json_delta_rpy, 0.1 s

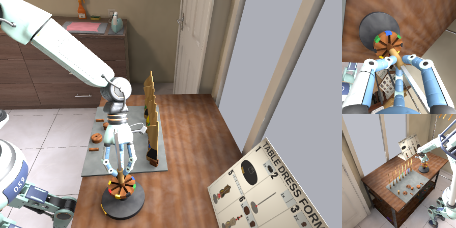R 450 -82 163, 7 -51 -86, 9 -85 51, 17, tips 0 -14 146, 14 9 147, -16 10 147. Base. Camera 554 -508 717, 8 79 -61, 100 -4 7

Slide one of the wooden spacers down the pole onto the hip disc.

{"arm": {"grip": 0.02, "index": {"index_x": 3.0, "index_y": 1.0, "index_z": 1.0}, "middle": {"middle_x": -3.0, "middle_y": 2.0, "middle_z": 1.0}}}
